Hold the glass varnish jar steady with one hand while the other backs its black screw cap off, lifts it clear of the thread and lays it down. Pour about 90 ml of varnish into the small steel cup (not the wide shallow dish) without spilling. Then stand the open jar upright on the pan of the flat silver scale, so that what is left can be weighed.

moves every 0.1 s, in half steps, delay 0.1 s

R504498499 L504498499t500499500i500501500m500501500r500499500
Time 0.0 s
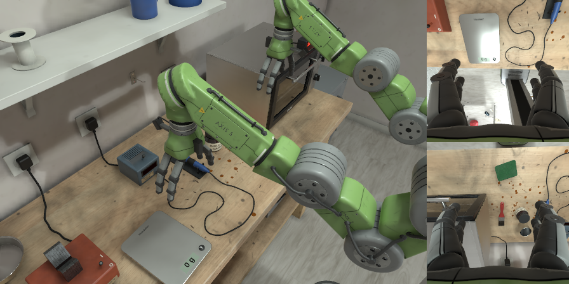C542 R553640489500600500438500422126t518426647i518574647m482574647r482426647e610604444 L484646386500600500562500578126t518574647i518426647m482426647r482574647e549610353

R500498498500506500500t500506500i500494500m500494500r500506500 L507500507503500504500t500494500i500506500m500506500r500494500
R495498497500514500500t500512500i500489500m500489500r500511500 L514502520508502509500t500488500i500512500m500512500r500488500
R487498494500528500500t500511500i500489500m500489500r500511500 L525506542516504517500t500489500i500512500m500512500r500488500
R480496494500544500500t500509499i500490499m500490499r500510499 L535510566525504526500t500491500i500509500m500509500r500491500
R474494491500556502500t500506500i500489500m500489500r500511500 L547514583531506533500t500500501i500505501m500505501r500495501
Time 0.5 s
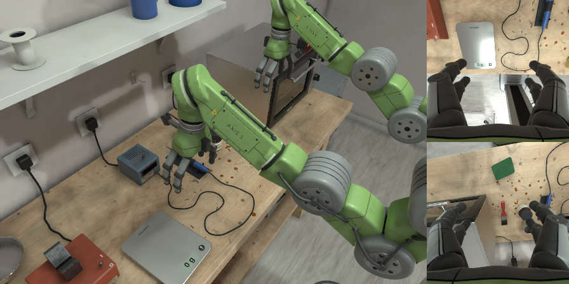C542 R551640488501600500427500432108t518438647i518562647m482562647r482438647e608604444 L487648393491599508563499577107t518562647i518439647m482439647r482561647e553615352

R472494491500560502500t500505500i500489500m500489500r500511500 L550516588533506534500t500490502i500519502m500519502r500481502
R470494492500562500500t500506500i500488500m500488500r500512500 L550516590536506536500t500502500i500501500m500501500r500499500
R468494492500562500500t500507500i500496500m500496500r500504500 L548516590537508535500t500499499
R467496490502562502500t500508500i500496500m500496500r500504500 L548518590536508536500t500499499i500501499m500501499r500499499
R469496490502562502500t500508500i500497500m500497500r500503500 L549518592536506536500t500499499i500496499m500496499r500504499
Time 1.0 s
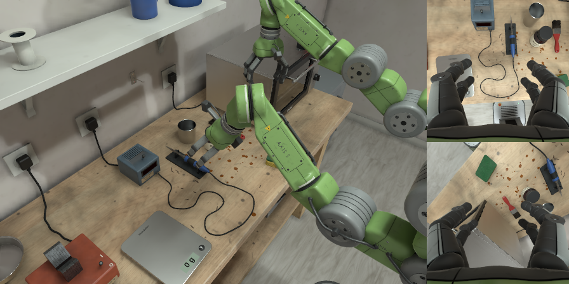C542 R542638487501600499402501482085t518448647i518549647m482549647r482451647e602603445 L499652418463584539569497573099t518559647i518444648m482444648r482556648e570638350

R469494490500564502500t500499500i500493500m500493500r500507500 L549516592538506537500m500497499
R470494492500564502500t500509500i500478498m500478498r500522498 L547516593538508537500
R470494492500562502500t500502500i500499500m500499500r500501500 L547516593538508537500
R470494492500562502500t500508499i500494499m500494499r500506499 L547518593538508537500
R470494492500560500500t500498500i500510501m500510501r500490501 L544518591536506536500
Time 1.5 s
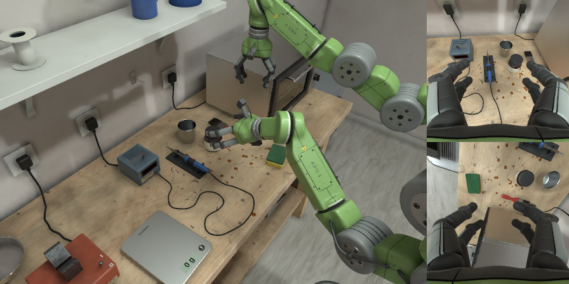C542 R532637485500600500410500544065t518457647i518538647m482538647r482462647e593602446 L512657446442547566574498567100t518558647i518442647m482442647r482558647e586658344

R470496492500560500500t500498500i500507500m500507500r500493500 L544518587535506534500
R476496492500548502500 L537514572530506529500
R486496492500532502500e491488498 L526510552520506520500
R495496495500518502500 L516504529512504512500
hold
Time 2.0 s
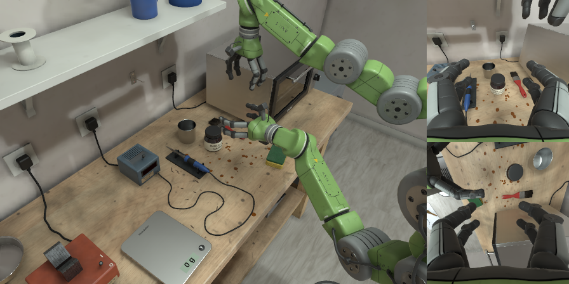C542 R526637484501600500432501573074t518455647i518545647m482545647r482455647e589600446 L520659462438519576577500563100t518558647i518442647m482442647r482558647e588665345

hold
hold
hold
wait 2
R506496497 L502498498
hold
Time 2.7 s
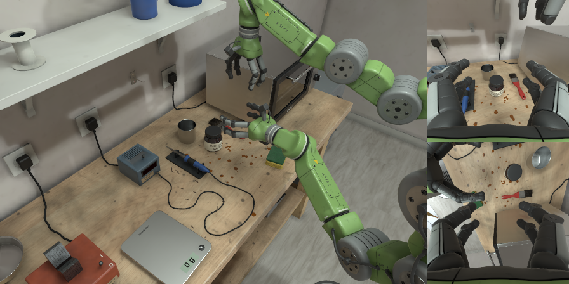C542 R526637484500600500433500574074t518455647i518545647m482545647r482455647e589600446 L521659463438517576578500563100t518558647i518442647m482442647r482558647e588666345

hold
hold
hold
R502500498
R502508498e496510501 L502508500e498510502
R504524497e498524500 L502522498e498524502
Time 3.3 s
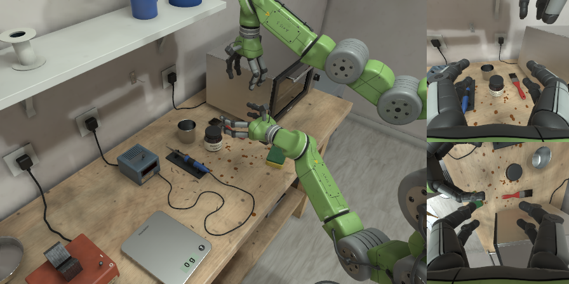C542 R526636483500600500433500574074t518455647i518545647m482545647r482455647e589600446 L521659463438518576578500563100t518558647i518442647m482442647r482558647e588666345

R504538497e498540500 L502538498e498538502
R504550497e496552501 L502550498e498544500
R502552498e496554501 L502552500e500546502
R502548498e496548501 L502546500e498546502
R504544497e498546500 L502544500e498546502
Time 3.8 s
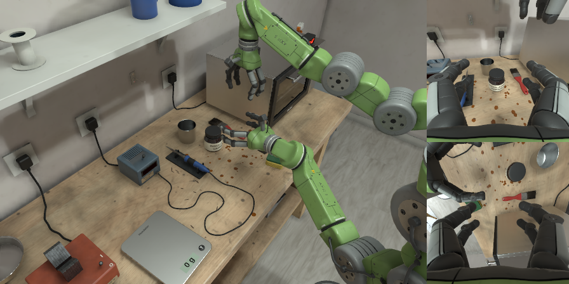C542 R526649483500600500433500574074t518455647i518545647m482545647r482455647e589613446 L521671463438518576577500563100t518558647i518442647m482442647r482558647e588678345

R504542497e498544500 L502542498e498546502
R504542497e496544501 L502542498e498546502
R504540497e496542503 L502538498e498544502
R504530499e496534503 L502530500e497540505
R504514499 L502514500e499524504
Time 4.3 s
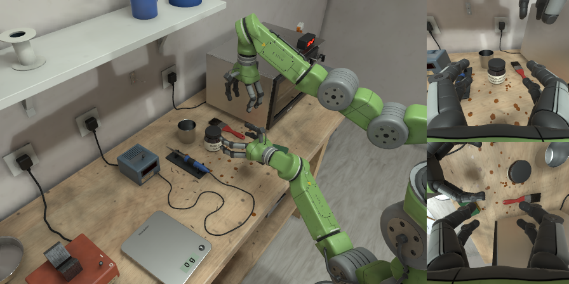C542 R527659483500600500433500574074t518455647i518545647m482545647r482455647e589623446 L521682462438518576578500563100t518558647i518442647m482442647r482558647e588688345

hold
hold
R504500497
L502502498
Lt500497500m500501500
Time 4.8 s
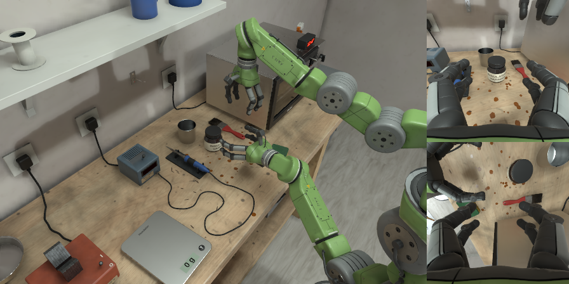C542 R527661483500600500433500574074t518455647i518545647m482545647r482455647e589625446 L521684462438517576578500563100t518558647i518442647m482442647r482558647e588691345

L496506503i500501500r500499500
L490516510t500491500i500510501m500511501r500490501
L480532522t500498500i500502500m500503500r500498500
L470548534t500497500i500506500m500507500r500494500
L463562542t500505500i500498499m500498500r500502499
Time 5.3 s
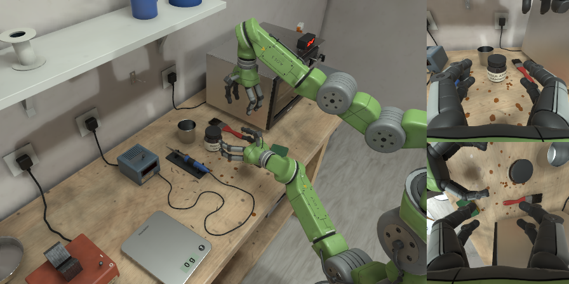C542 R527661483500600500433500574074t518455647i518545647m482545647r482455647e589625446 L517689466438517576577500563089t518552647i518447647m482448647r482553647e586692349

L462566544t500500501i500504500m500504500r500496500
L462556544t500501500i500498500m500497500r500502500
L463542542t500498500i500501500m500500499r500500499
L466528537t500495500i500504500m500503500r500496500
L472518534t500494500i500507500m500508500r500492500
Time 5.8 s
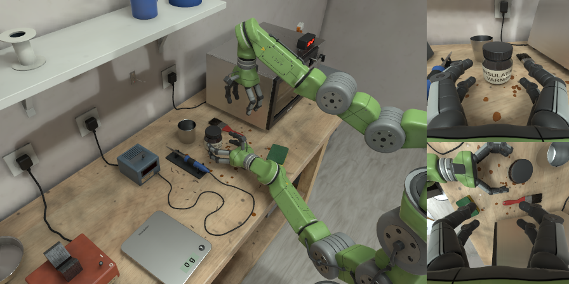C542 R527661484500600500433500574074t518455647i518545647m482545647r482455647e589625446 L507704478438517576577500563089t518553647i518448647m482448647r482552647e579691361

L481510526t500500499i500500499m500501500r500499500
L487506517t500500499i500502500m500503500r500497500
L493504507t500490500i500515499m500515499r500484499
Lt500498500i500501500m500499500r500500499
Lm500496500r500504500
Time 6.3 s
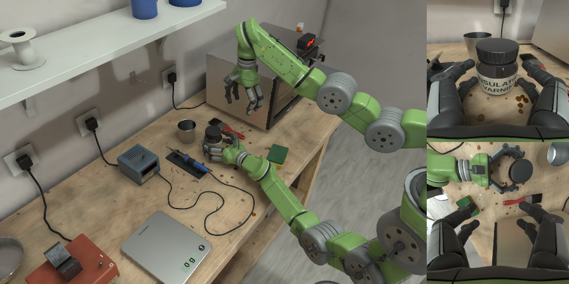C542 R527661484500600500433500574074t518455647i518545647m482545647r482455647e589625446 L503706484438517576577500563077t518548646i518455647m482456647r482544647e576690366

Li500493500m500492500r500508500
Lm500497500r500504500
Li500499500r500501500
Lt500495500i500504500m500504500r500496500
Lt500490500i500510500m500510500r500490500
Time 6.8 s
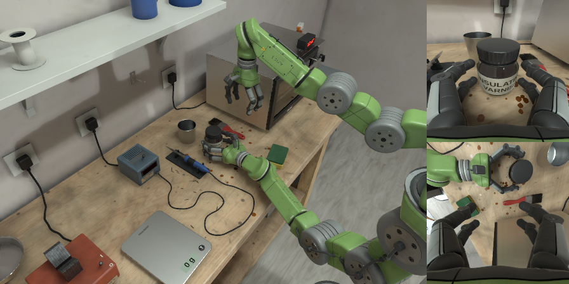C542 R527661483500600500433500574074t518455647i518545647m482545647r482455647e589625446 L503706484438518576578500563080t518548646i518452647m482452647r482548646e576690366

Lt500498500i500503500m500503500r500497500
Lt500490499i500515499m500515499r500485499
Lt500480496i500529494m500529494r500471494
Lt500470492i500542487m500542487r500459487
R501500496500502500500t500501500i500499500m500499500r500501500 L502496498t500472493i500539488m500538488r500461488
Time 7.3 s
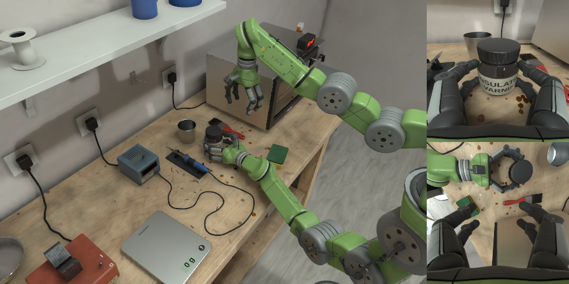C542 R527661483500600500433500574074t518455647i518545647m482545647r482455647e589625446 L503706484438518576578500563064t518540646i518460646m482460646r482539646e576690366

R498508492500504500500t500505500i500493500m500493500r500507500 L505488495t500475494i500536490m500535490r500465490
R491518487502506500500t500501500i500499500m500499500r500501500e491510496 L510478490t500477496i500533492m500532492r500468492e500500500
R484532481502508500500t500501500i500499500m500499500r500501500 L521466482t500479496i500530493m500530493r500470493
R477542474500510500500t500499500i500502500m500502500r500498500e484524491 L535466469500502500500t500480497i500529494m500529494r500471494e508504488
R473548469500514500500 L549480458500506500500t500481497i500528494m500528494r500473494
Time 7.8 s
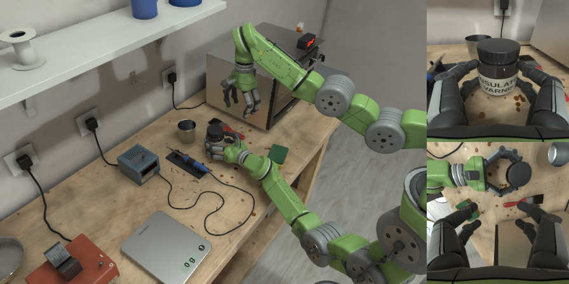C542 R523667481500600500437500578069t518457647i518542647m482542647r482458647e587629444 L506702481438518576578500563062t519538646i518461646m482460646r482539646e579691362

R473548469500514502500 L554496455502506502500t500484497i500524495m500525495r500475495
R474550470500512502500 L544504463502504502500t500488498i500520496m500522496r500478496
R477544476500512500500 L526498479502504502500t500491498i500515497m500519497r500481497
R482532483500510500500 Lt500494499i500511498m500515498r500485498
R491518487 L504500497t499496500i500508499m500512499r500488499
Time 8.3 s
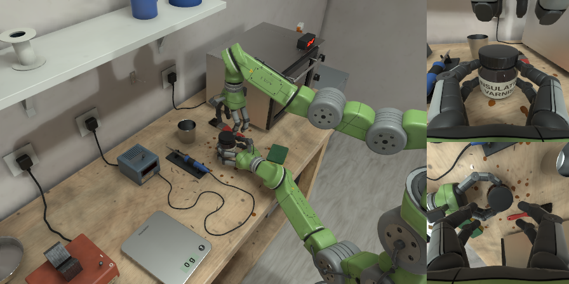C542 R516680474501600500447501585070t518457647i518543647m482543647r482457647e583636442 L516702472441517579580500560057t519536646i518464646m482460646r482540646e584694352

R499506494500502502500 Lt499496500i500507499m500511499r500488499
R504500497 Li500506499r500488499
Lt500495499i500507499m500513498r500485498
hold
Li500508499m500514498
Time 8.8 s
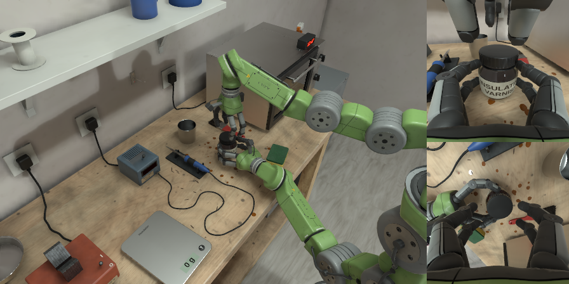C542 R515681473500600500448500586070t518457647i518543647m482543647r482457647e582638441 L516702472441517579580500560058t518537646i518464646m482460646r482540646e584694352

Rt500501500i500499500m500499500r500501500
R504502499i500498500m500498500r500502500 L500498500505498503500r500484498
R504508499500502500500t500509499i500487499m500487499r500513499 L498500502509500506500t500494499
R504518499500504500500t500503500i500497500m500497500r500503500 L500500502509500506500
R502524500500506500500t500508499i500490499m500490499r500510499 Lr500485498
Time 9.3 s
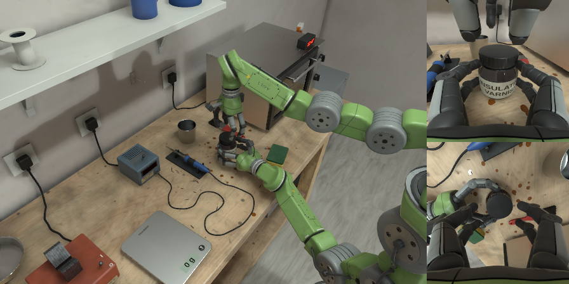C542 R515682474501600500449500586064t518460647i518540646m482540646r482460646e583638441 L515702473441513579580500560058t519537646i518464646m482460646r482540646e584695352

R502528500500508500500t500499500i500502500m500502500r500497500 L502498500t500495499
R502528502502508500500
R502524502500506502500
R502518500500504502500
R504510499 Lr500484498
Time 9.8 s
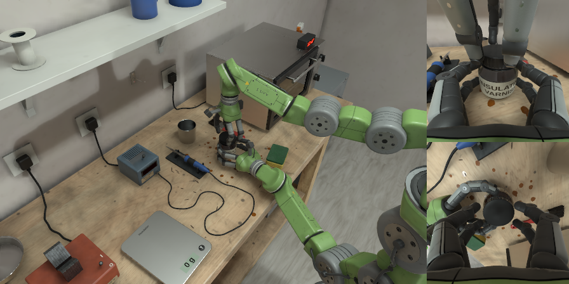C542 R514690474501600500454500589059t518462646i518537646m482537646r482462646e583642442 L515702473440511579580500560058t519537646i518464646m482460646r482540646e584696352

hold
Li500509499
Rt500504500i500496500m500496500r500504500
Rt500509500i500491500m500491500r500509500
Rt500504500i500494500m500494500r500506500
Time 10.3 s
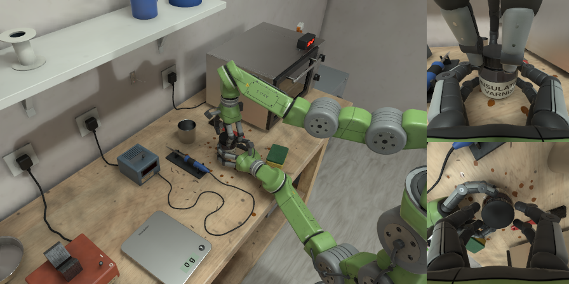C542 R514691475500600500455500589058t518463646i518537646m482537646r482462646e583644442 L515702473440511579580500560057t519537646i518464646m482460646r482540646e584696352

Rt500500501i500500501m500500501r500500501
Rt500503500i500496500m500496500r500504500
Rt500515497i500480495m500480495r500520495
Rt500525492i500465488m500465488r500535488
Rt500527490i500462484m500462484r500538484
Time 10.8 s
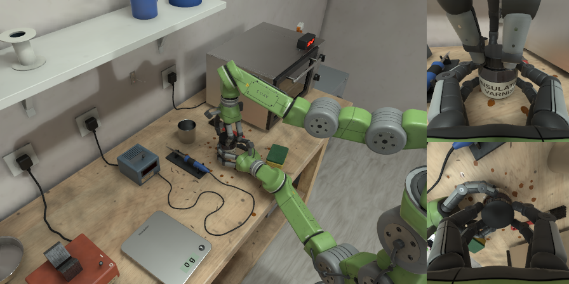C542 R514691475500600500455500589046t519469647i518531647m482531647r482469646e583644442 L515702473440511579580500560057t519537646i518464646m482460646r482540646e584696352

Rt500525491i500464485m500465485r500535486
Rt499519494i500472490m500472490r500528490
Rr500527491
Rr500528491
Ri500471490
hold
Lr501484498
R506496497 Lm501514498r501484498
R506494497 Lm501514498r501484498
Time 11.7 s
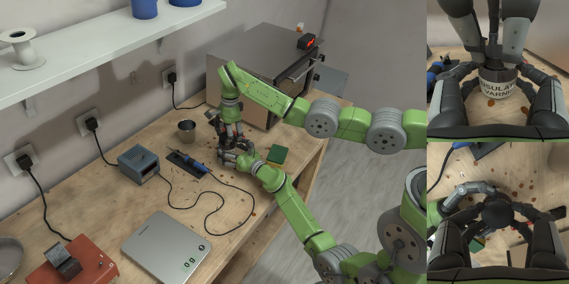C542 R514691475500600500455500589043t519470646i518530646m482529646r482470646e583644442 L515702473440511579580500560058t519537646i518464646m482460646r482540646e584696352

hold
hold
R504496497500494500500
R504496497500484500500
R504496497500466500500
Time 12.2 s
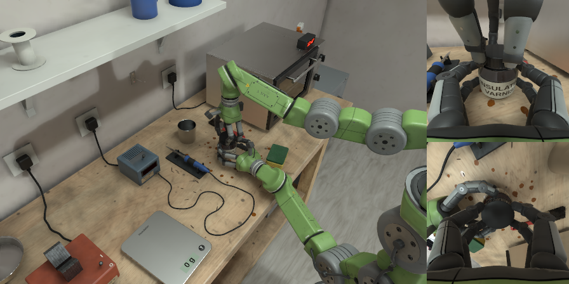C542 R514691474500600500450500587043t519470646i518530646m482529646r482470646e583644441 L515702473440511579580500560057t519537646i518464646m482461646r482541647e584696352

R504496497500450500500 L502498500500502500500
R504494497500430500500 Lt499493499i501508499m501514499r501482497
R504494497500414500500 L504500499t499492499i501509499m501514499r501480496
R504496497500400500500 Lt499491499i501510499m501515499r501479496
R504496497500392500500 Li501510499m501515498r501478496
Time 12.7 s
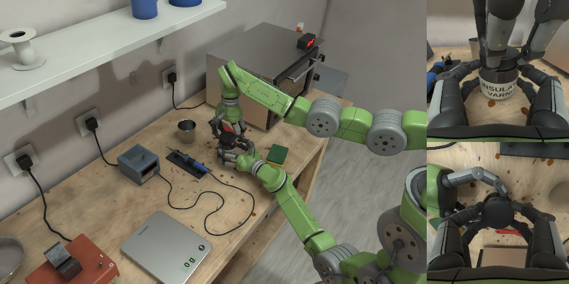C542 R515691474500600500408500539043t519470646i518530646m482529646r482470646e583642441 L515702473440511579579500561057t518537646i518464646m482461646r482541647e584696352

R504496499500390500500 Lt500493499i501510499m501516498r501483497
R504494499500390500500 Lt500494499m501514498r501484497
R504494497500390500500 Lt500495499i501509499m501513499r501485498
R504494497500390500500 Li501508499m501512499r501486498
R504496497500390502500 Li501508499m501512499r501486498
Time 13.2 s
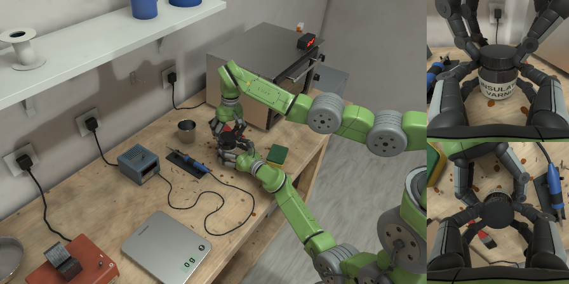C542 R515691474500600500412500452043t519470646i518530646m482529646r482470646e584639441 L515702473441511580580500560057t518537646i518464646m482460646r482541647e584696352

R504494497500392502500 Li501508499m501514499r501485498
R504494497500392500500 Li501508499m501514498r501483497
R502494498500390500500e494494503
R504494497500392500500
R504494499500392500500e498500502 Li501509499r501486498
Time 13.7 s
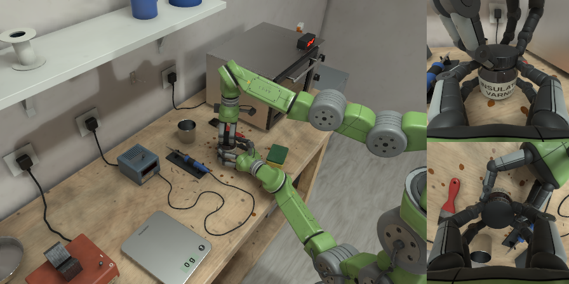C542 R514691474500600500493500400043t519470646i518530646m482529646r482470646e584636441 L515702473441511580580500560058t518537646i518463646m482460646r482540646e584696352

R504492499500392500500e496500503 Li501509499m501514499r501486498e498490502
R504494497500392500500e498496502 Li501509499m501514499r501486498e498492502
R504492497500390502500e496496503 Li501509499m501514499r501484498
R504494497500390500500e496498503 Lm501515498r501483497
R504492497500392500500
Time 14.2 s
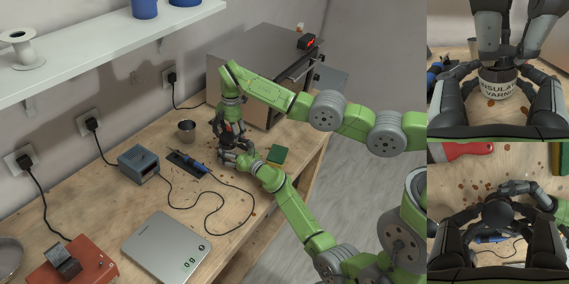C542 R515691474500600499580500440043t519470646i518530646m482529646r482470646e584637441 L515702473441511580580500560058t518537646i518463647m482460646r482541646e584696352

R504492497500392500500e498488502 Li501509499r501484498
R504492497500390500500i501471490m501472490r501529490e496494503 Lm501514498r501486498
R504492497500390500500e496496503
R504492497500392500500e496492503
R504492497500392500500e496494503 Li501509499m501514499r501484498
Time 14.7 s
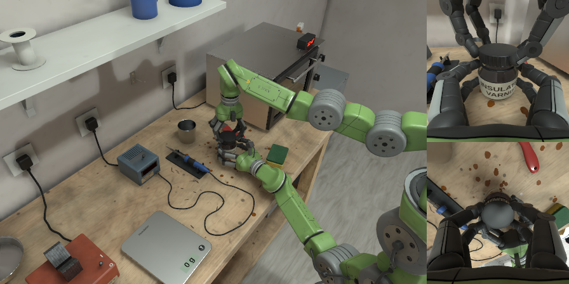C542 R515690474501600499590500544043t519470646i518530646m482529646r482470646e584636441 L515702473441511580580499560058t518537646i518463647m482460646r482541646e584696352

R504488497500392500500e496492503
R504490497500396500500e496494503
R504494497500418500500 Li501509499m501514498r501484498
R506498499500444500500 Li501509499m501514498r501484498
R506498499500472500500 Li501509499m501514498r501484498
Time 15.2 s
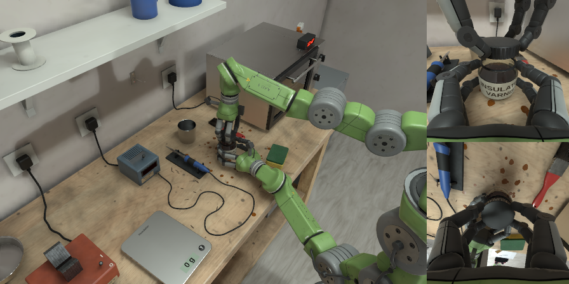C542 R514688474500600500530500595043t519470646i518530646m482529646r482470646e584634441 L515702473441511580580500560057t518537646i518463647m482460647r482541646e584696352

Li501509499m501514498r501485498
Li501509499m501514498r501485498
R504498497500500500500 Li501509499m501514498r501485498
Li501508499m501514498r501485498
R504496497 Li501508499r501485498
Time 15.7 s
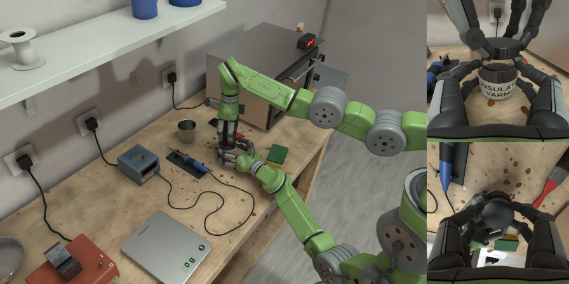C542 R515688474501600500526500596043t519470646i518530646m482529646r482470646e584634441 L515702473441511580580500560057t518537646i518463647m482460647r482541646e584696352

R504486497i501471490m501472490r501529490
R504476499i501471490m501472490r501529490
R513466502i501471490m501472490r501529490e503492504
R524464506500502500500i501471490m501472490r501529490e509502504 Le498494502
R539474511i501471490m501472490r501529490e520512506
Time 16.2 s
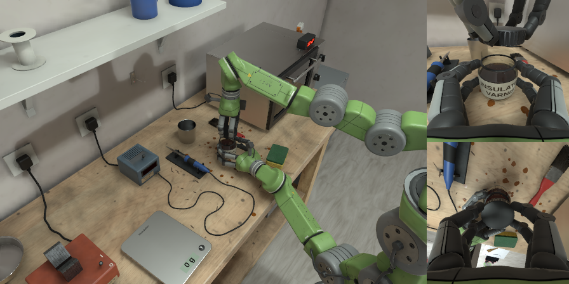C542 R516682475500600500527500596043t519470646i518530646m482529646r482470646e585633441 L515702473441511580580499560057t518537646i518463647m482460647r482541646e584696352

R550486517500504500500i501471490m501472490r501529490
R554494518i501471490m501472490r501529490
R555494520500504500500i501471490m501472490r501529490 L502496498
R554494518500504498500i501471490m501472490r501529490 L496490499
R554494518500504498500i501471490m501472490r501529490 L487482498
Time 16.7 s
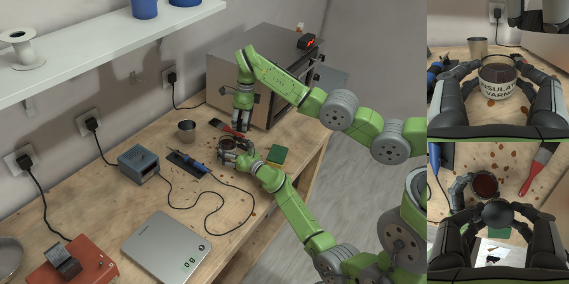C542 R528680480500600500530500595043t519470646i518530646m482529646r482470646e593637442 L515702473441511580580499560057t518537646i518463647m482460647r482541646e584695352

R552496518500506498500i501471490m501472490r501529490 L473468497
R551500519500506498500i501471490m501472490r501529490 L463456497
R542518514500506498500i501471490m501472490r501529490 L455450497
R530540508i502471490m502472490r502529490 L450450495
R515558503500502500500i502471490m502472490r502529490 L442456497
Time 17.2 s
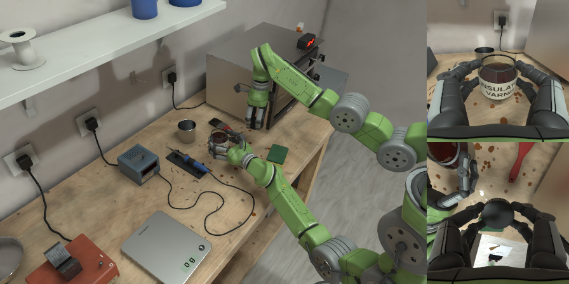C542 R541684484500600499534500594043t519470646i518530646m482529646r482470646e603642443 L505692473441511580580500560057t518537646i518463647m482460647r482541646e580689355

R506566499i502471490m502472490r502529490 L434462497
R502570498i502471490m502472490r502529490 L428474496
R502568498i502471490m502472490r502529490 L424480495
R502566498i502471490m502472490r502529490 L422486495
R502562498i502471490m502472490r502529490 L422488495
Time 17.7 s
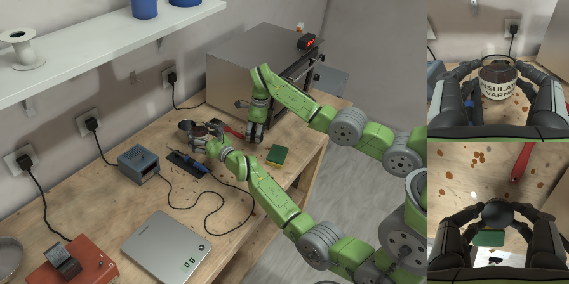C542 R542702485500600500535500594043t519470646i518530646m482529646r482470646e604654442 L485685473441511580580499560057t518537646i518463647m482460647r482541646e569683362

R504546497i502471490m502472490r502529490 L424490495
R504528497i502471490m502472490r502529490 L428488496
R502514498i502471490m502472490r502529490 L448490496
R502508498t499515496i501478493m501478493r501522493 L469494496
Rt500505499i500492499m500492499r500508499 L487496496
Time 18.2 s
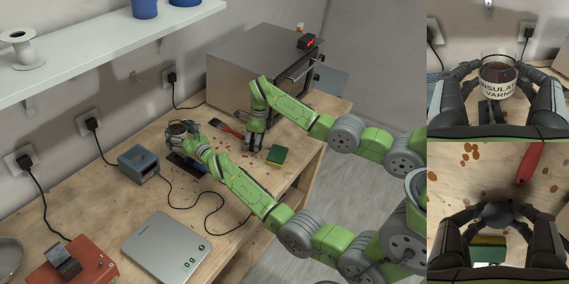C542 R541710485500600500535500594043t519470646i518530646m482529646r482470646e605659442 L468684473441511580580499560057t518537646i518463647m482460647r482541646e559679366

Rt500499500i500501500m500501500r500499500
Rt500499500i500501500m500501500r500499500
Rt500499500i500501500m500501500r500499500
Rt500498500i500502500m500501500r500498500
Rt500495500i500506500m500506500r500495500
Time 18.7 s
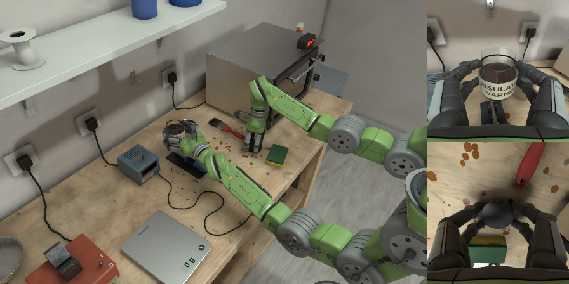C542 R542710485500600500535500594049t519467646i518532646m482532647r482467646e605659442 L468684473441511580580500560057t518537646i518463647m482460647r482541646e559679366

Rt500492500i500508500m500508500r500492500
Rt499494500i500506500r500494500
Rt499497500i500503500m500503500r500497500
hold
L502496498
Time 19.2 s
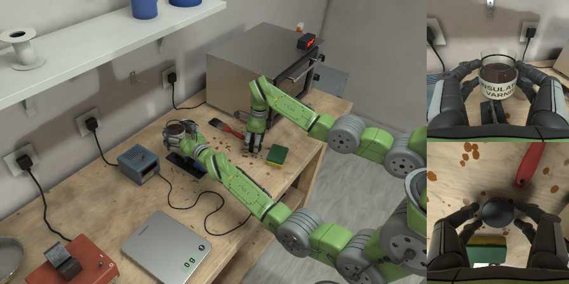C542 R542710485500600500535500594063t518460646i518539646m482539647r482461646e605659442 L468684473441511580580500560057t518537646i518463647m482460647r482541646e559679366

hold
hold
hold
hold
hold
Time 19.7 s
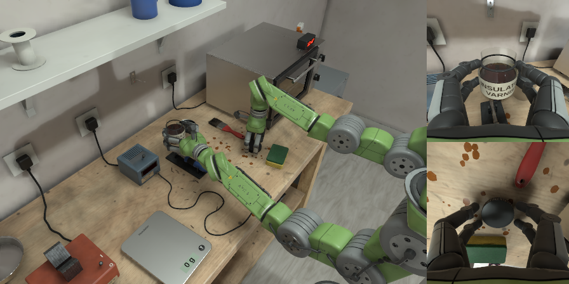C542 R542710485500600500535500594063t518460646i518539646m482539647r482461646e605659442 L468684473441511580580500560057t518537646i518463647m482460647r482541646e559679367

R502500498 L506496499
hold
hold
hold
R502490500t500497500i500504500m500504500r500496500 L502494500493500503500
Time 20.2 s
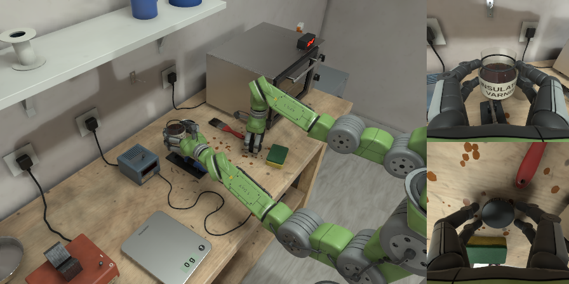C542 R541711485500600500535500594063t518460646i518539646m482539647r482461646e605659441 L468684473441511580580500560057t518537646i518463647m482460647r482541646e559679366

R502478500 L505494503483500509500
R504462497 L508492509474500513500
R507448495e498464500 L509494513466500515500e498486511
R520440486 L509492515460500516500
R533438479 L509496517456500517500t500496500i501509498m501514498r501485498
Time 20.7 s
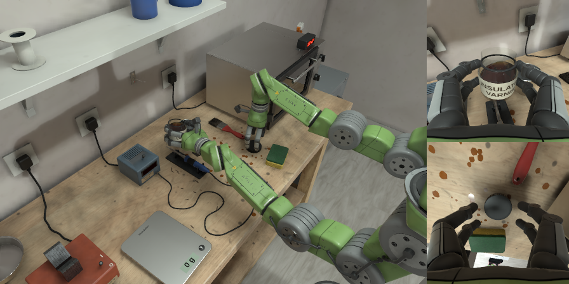C542 R543700484500600500535500594069t518458646i518543646m482543647r482457646e606653441 L469684475439524575579524556057t518537646i518463647m482460647r482541646e559675370

R542440474 L512490518457500519500
R543446471 L512492518457500519500
R534460477 L512494520459500518500t500495499i501508498m501514498r501485498
R521474484 L512496520456500517500i501508499r501485498
R511488492 L509502515456500517500i501509499r501484498
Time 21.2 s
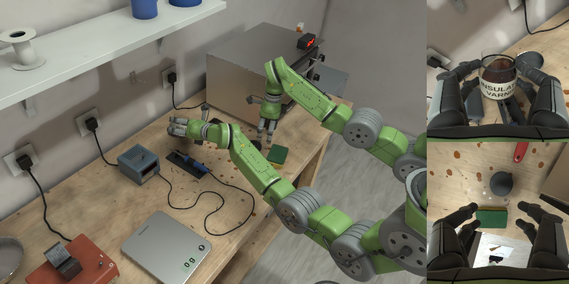C542 R551689478499600500535500594069t518458646i518543646m482543647r482457646e612649436 L471684480434539564573554542057t519537646i518464646m482461646r482541646e559669377

L506502509459500518500m501514498r501483497
L502498502462500516500t500494500i501510498m501515498r501482497
L504490499466500515500i501509498m501515498r501483497
L504486499470500512500i501509498m501515498r501484498
L506488501470500512500i501509498m501514498r501484498
